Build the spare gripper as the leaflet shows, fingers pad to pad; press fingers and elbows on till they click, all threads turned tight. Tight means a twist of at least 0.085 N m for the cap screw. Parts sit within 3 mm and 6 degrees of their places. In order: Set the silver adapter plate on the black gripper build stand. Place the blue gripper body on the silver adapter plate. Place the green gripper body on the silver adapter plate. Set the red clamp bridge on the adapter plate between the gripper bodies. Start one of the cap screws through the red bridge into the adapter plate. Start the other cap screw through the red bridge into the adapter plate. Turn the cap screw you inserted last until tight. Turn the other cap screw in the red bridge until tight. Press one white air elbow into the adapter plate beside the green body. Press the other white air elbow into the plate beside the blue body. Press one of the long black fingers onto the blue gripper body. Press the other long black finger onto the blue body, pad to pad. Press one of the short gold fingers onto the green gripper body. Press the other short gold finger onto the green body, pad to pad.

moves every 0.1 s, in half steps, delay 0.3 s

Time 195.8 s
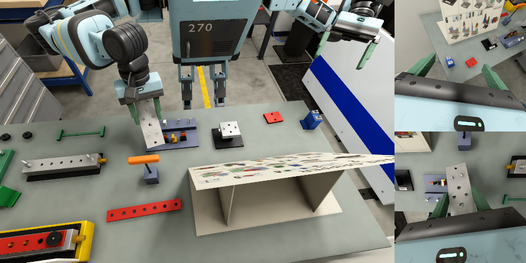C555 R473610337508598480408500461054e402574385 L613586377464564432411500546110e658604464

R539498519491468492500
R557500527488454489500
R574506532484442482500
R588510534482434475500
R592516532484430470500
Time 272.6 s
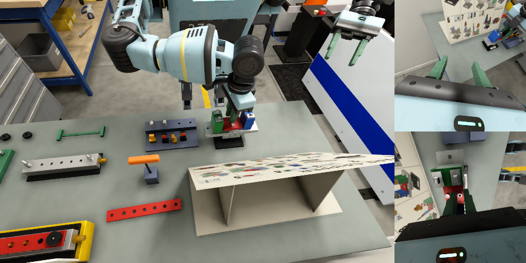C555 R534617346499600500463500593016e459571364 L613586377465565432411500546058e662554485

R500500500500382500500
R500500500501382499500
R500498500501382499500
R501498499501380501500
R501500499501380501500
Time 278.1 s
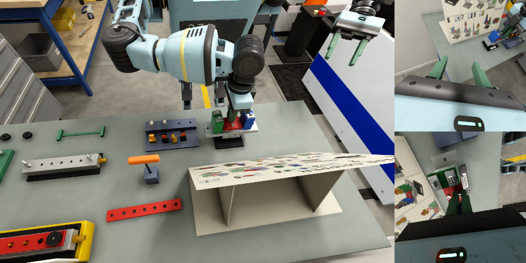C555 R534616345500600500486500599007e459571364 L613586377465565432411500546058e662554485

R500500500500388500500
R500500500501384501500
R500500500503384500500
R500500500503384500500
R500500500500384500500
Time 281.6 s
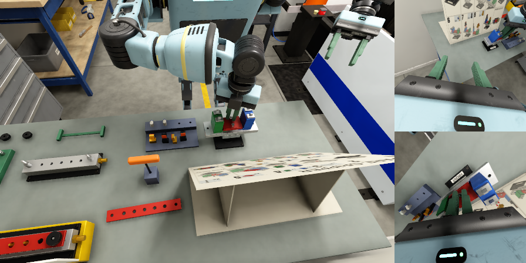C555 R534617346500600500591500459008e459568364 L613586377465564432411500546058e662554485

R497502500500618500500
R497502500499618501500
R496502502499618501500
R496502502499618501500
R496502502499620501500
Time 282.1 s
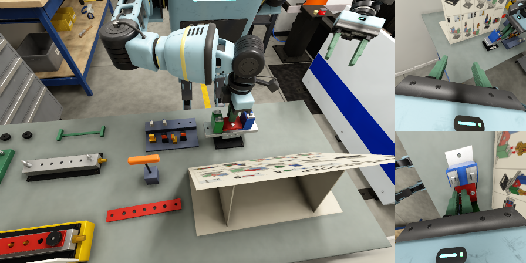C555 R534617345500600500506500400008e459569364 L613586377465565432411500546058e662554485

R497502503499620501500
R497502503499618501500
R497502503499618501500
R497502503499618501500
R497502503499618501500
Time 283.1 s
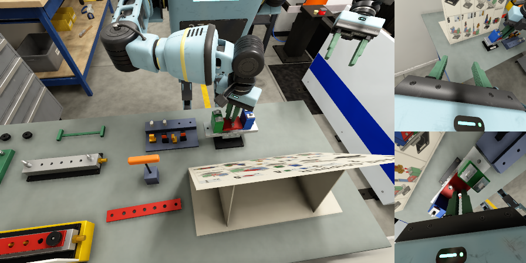C555 R534617345500600500416500555008e459570364 L613586377465565432411500546058e662554485

R500502503500520500508
R500500500500432500500
R500500500500390500500
R500500500501382501500
R500500500501382501500
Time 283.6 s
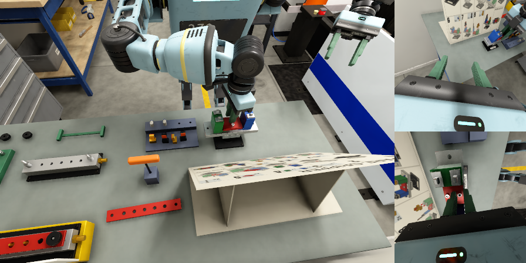C555 R534617346500600500463500593016e459571364 L613586377465565432411500546058e662554485

R500500500503382500500
R500500500501380499500
R500498500501382499500
R500498500500382500500
R501500499501382501500
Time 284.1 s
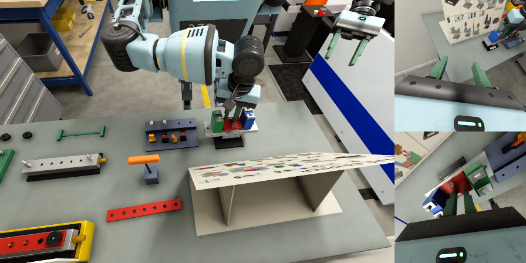C555 R534617346499600500400499510016e459570364 L613586377465564432411500546058e662554485

R501500499501382501500
R500500500503382500500
R499500501501380499500
R500500500501382499500
R500500500501382501500
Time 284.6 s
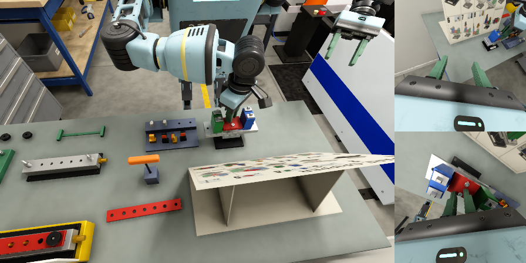C555 R534617345499600500446500416016e460569364 L613586377465565432411500546058e662554485

R500500500501382501500
R500500500501382501500
R500500500501382499500
R500500500503382500500
R500502500501382501500
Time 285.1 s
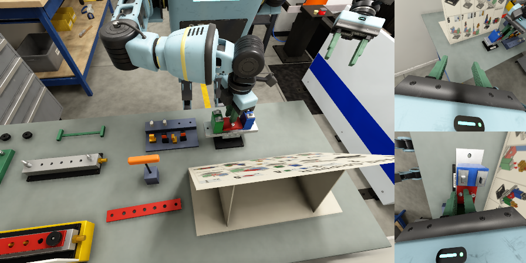C555 R534617346499600500551500414016e459569364 L613586377465565432411500546058e662554485

R500502500501382501500
R500500500503380500500
R500498500501380499500
R500500500500382500500
R500500500501382501500
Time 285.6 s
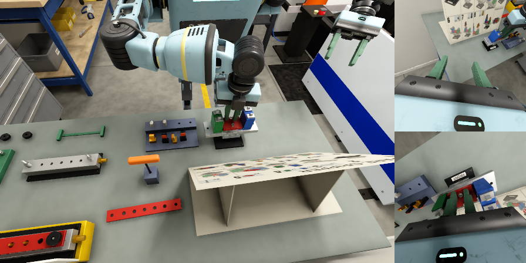C555 R534617346499600500600501506016e459569364 L613586377465565432411500546058e662554485

R500500500501390501500
R500500500500430500500
R500500500500474500500
hold
R500500500
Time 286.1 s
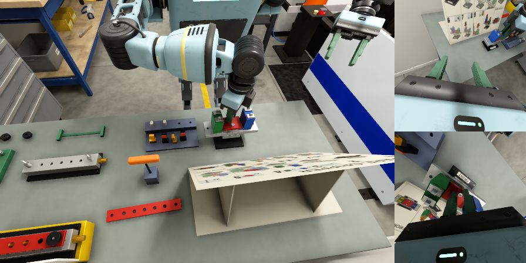C555 R534617346500600500545500589016e459568364 L613586377465565432411500546058e662554485

R500500500500510500484
R500500500500550500500
R500500500499592499500
R500500500499614499500
R500500500500618500500
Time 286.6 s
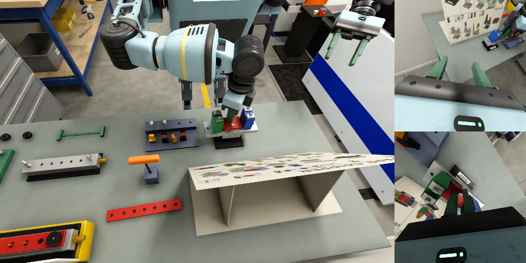C555 R534617345500600500547500588009e459568364 L613586377465565432411500546058e662554485

R500500500500618500500
R500500500497618500500e500494500
R499500499497620500500
R497500500497620500500
R497500500499618499500
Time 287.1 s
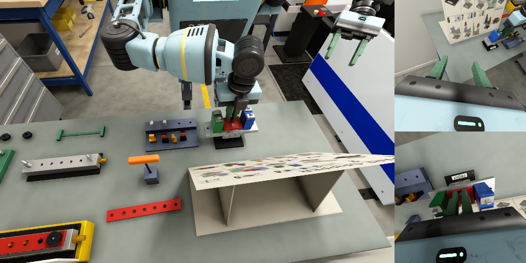C555 R534617346500600500600500503009e459569364 L613586377465565432411500546058e662554485

R497500500499618499500
R497500500500618500500
R497500500499618501500
R497500500499618501500
R496500502499614501500
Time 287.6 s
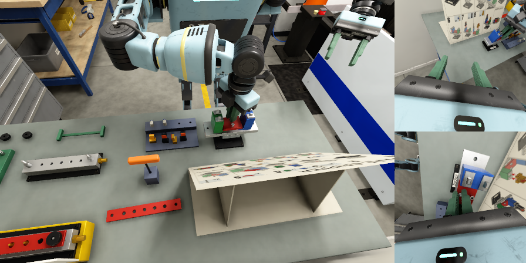C555 R534617345500600500547500412009e459569364 L613586377465565432411500546058e662554485

R496500502499586501500
R496500502499556501500
R497500503499542501500
R497500503499538501500
R497500503499538501500
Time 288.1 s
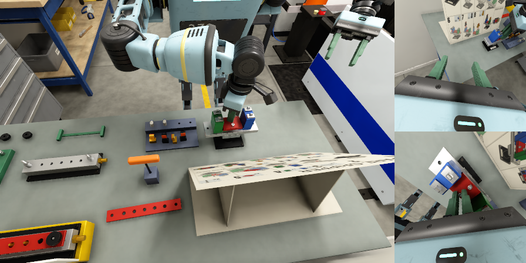C555 R534617345500600500457500410009e459570364 L613586377464565432411500546058e662554485

R497500503499542501500
R497500503500568500500e500494500
R497500503500598500500
R497500503500614500500
R497500503500616500500
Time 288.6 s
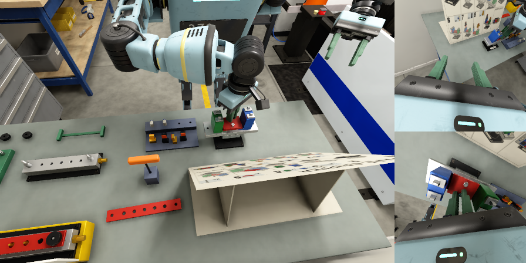C555 R534617345500600500425500434009e459570364 L613586377465565432411500546058e662554485

R497500503499618501500
R499500504499618501500
R499500504500618500500
R500500503500618500500
R500500503499618499500
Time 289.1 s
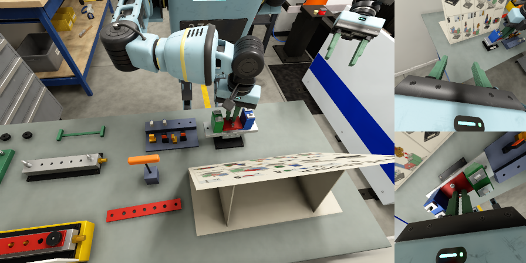C555 R534617345500600500406500533009e459570364 L613586377465565432411500546058e662553485

R500500503499608499510
R500500503500530500508
R499498501501438501500
R500498500501392501500
R500500500500382500500
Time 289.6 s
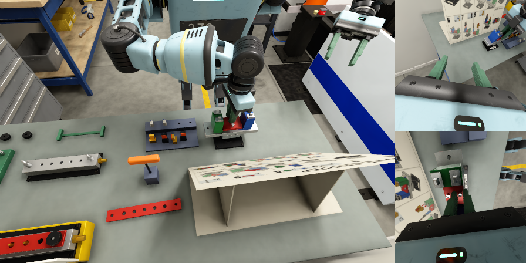C555 R534617345500600500477500597019e459571364 L613586377465565432411500546058e662553485

R500502500501382499500
R500500500503382500500
R500500500501382501500
R500500500500382500500
R500500500501382499500
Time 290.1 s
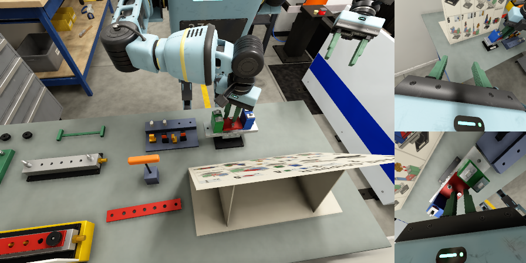C555 R534617346500600500406500534017e459570364 L613586377465565432411500546058e662553485

R501500499503382500500
R501500499501382501500
R500500500500380500500
R500500500501380499500
R499500499503382500500
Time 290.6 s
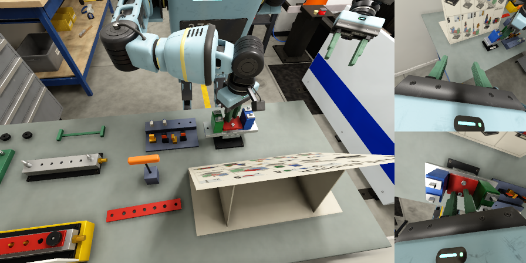C555 R534617345499600500427500431017e459570364 L613586377465565432411500546058e662553485

R500500500501382501500
R500500500500382500500
R500500500501382499500
R500500500501382501500
R500500500501382501500
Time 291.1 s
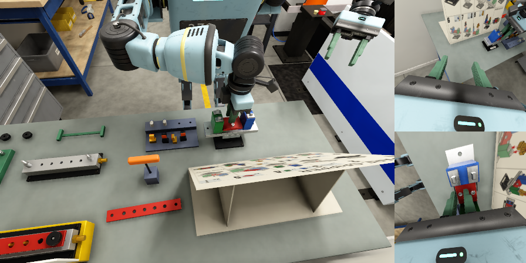C555 R534617346499600500529500404017e459569364 L613586377465565432411500546058e662553485

R500498500501382501500
R500500500503382500500
R500500500503382500500
R500500500501382501500
R500500500500382500500
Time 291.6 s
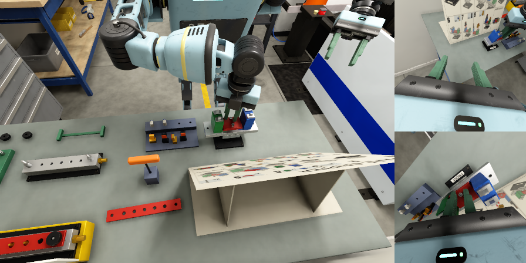C555 R534617345499600500598501482017e459569364 L613586377465565432411500546058e662553485

R500500500501380499500
R500500500503392500483
R500500500500470500500
R500500500499560501500
R500500500499608501500
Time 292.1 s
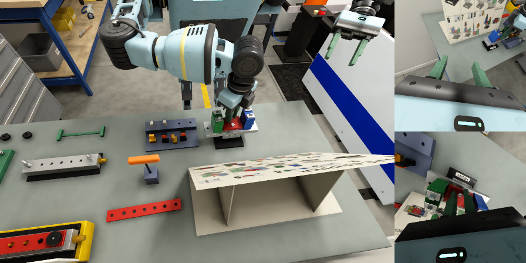C555 R534617345500600500561500579017e459568364 L613586377465565432411500546058e662553485

R500500500499618499500
R500500500499618499500
R500500500499618499500
R499500499499620501500e500494500
R497500500499620501500
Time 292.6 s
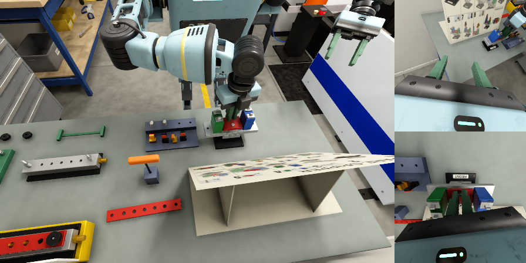C555 R534617346500600500596500526008e459569364 L613586377465565432411500546058e662553485

R497500500497618500500
R497500500497618500500
R497500500500618500500
R497500500500618500500
R497500500499618501500
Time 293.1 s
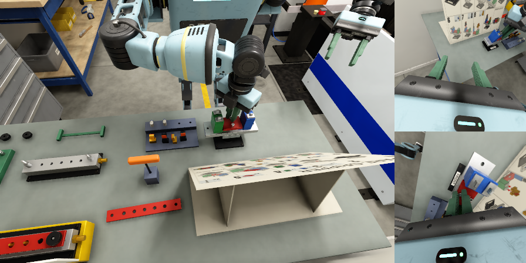C555 R534617345500600500567500426008e459568364 L613586377464565432411500546058e662553485

R496500502499618501500
R496500502499618501500
R496500502499620501500
R497500503499620501500
R499500501500500500500
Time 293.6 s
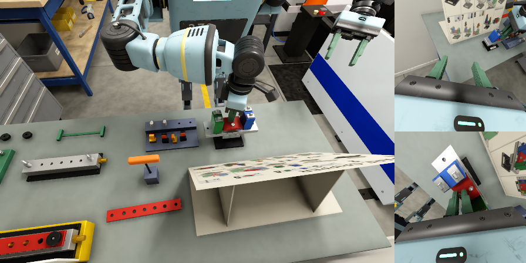C555 R534617345500600500465500406008e459569364 L613586377465565432411500546058e662553485

hold
hold
hold
hold
R500500500500506500500
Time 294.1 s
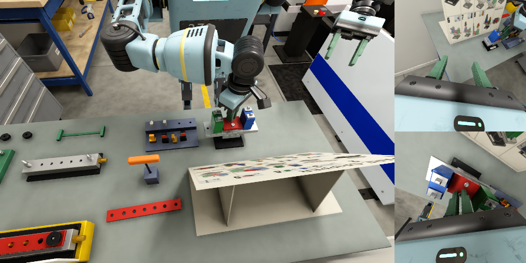C555 R534617345500600500435500424008e459570364 L613586377465565432411500546058e662553485

R500500500500544500500
R500500500500586500500
R500500500500606500500
R500500500499612501500
R500500500499612501500
R500500500499604501500
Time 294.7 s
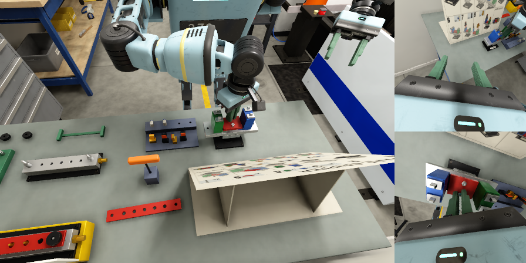C555 R534617345500600500415501447008e459570364 L613586377465565432411500546058e662553485

R501500501500566500500
R501500501500524500500
hold
hold
R500500500500498500510
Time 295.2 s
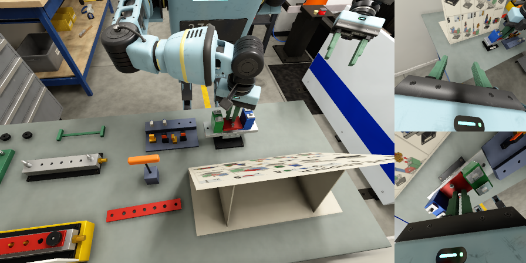C555 R534617345500600500405500533008e459571364 L612586377465565432411500546058e662553485

R500500500500498500509
R500500500
hold
R500498500500480500500
R500492500500442500500
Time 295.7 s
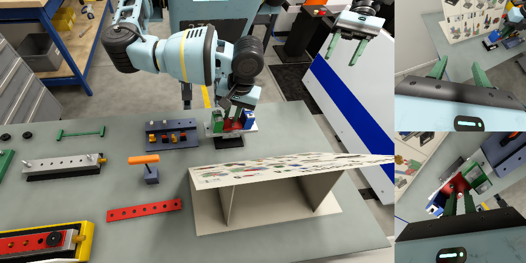C555 R534617345500600500406500534016e459571364 L613586377465565432411500546058e662553485

R500490500500414500500
R500488500500406500500
R500490500501404501500
R500492497501404501500
R500496494500404500500
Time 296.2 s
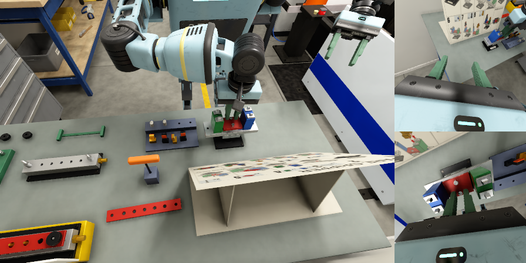C555 R534615345500600500401500488016e459570364 L613586377465565432411500546058e662553485

R501498493501404499500
R502498489501406499500
R504498487500406500500
R501500487500404500500
R501500487500404500500
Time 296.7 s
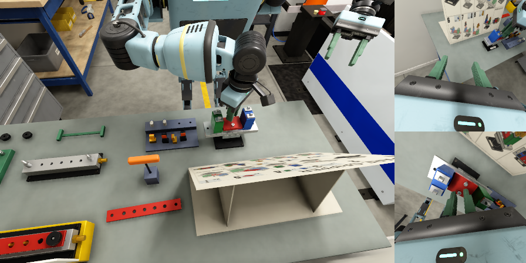C555 R534614344500600500447501415016e460569364 L613586377465565432411500546058e662553485

R501500487500404500500
R504498487500404500500
R502500489501404501500
R501500490501404501500
R500502494500404500500
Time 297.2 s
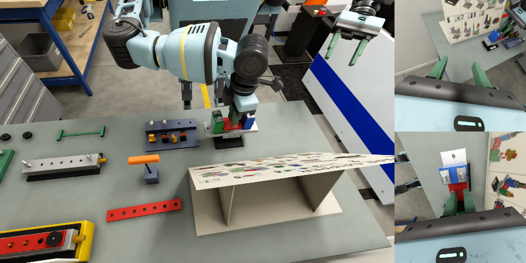C555 R535614341500600500532500405016e461568364 L613586377465565432411500546058e662553485

R500504497501404499500
R500508500500404500500
R500510500500406500500
R500510500500406500500
R500510500501404501500
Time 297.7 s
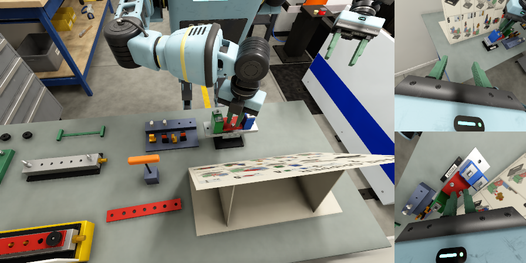C555 R535614339500600500594500466016e462567364 L613586377465565432411500546058e662553485

R500506500501404501500
R500502500500404500500
R500500500501404499500
R500500500500404500500
R500500500500452500484
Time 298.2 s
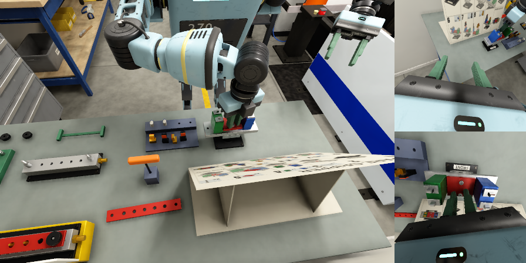C555 R535616339500600500586500551016e462568364 L613586377465565432411500546058e662553485

R500500500500538500500
R500500500500598500500
R501502501500616500500
R501502501500618500500
R501502501500618500500
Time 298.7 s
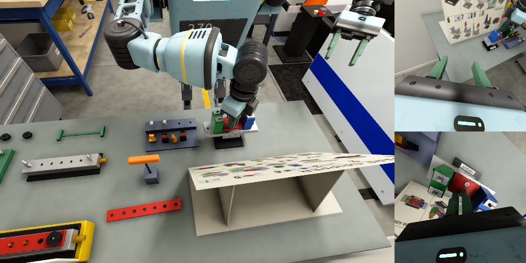C555 R535616339500600500570500571008e462568364 L613586377465565432411500546058e662553485

R501502501500618500500
R500502500500618500500
R500502500500618500500
R499502501499618501500
R499502501499620501500
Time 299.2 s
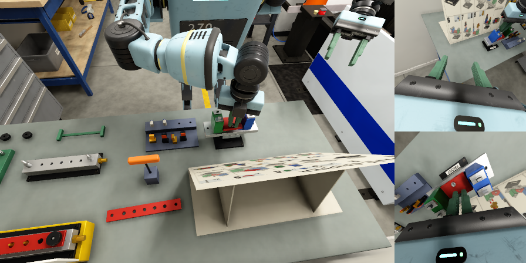C555 R535616339500600500595500470008e462569364 L613586377465565432411500546058e662553485

R499502501500620500500
R499502501499618499500
R499502501499618501500
R497502503500618500500
R499502504500618500500e497498500
